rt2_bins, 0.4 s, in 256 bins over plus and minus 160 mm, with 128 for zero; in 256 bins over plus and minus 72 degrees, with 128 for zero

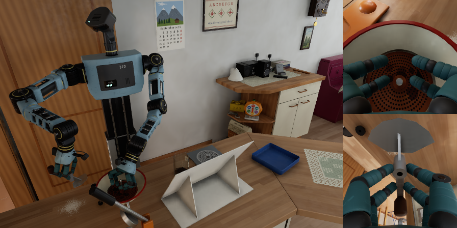R 494 -332 1120, -11 -21 -97, 89 -46 0, 16, tips 19 -16 130, 19 16 130, -19 13 129, -19 -12 129. L 570 -145 1017, 41 -62 -67, -83 -55 0, 31, tips 19 24 109, 19 -24 109, -19 -24 109, -19 24 109. Base. Camera 1368 -198 1765, -83 34 -45, 40 92 -4

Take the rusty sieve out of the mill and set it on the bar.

0 128 128 128 128 128 128 251 128 128 128 128 128 128 128 127 127 128 128 128 128 128 120 128 128 128 221 128 124 128 128 131 128 128 131 128 128 125 128 128 128 128
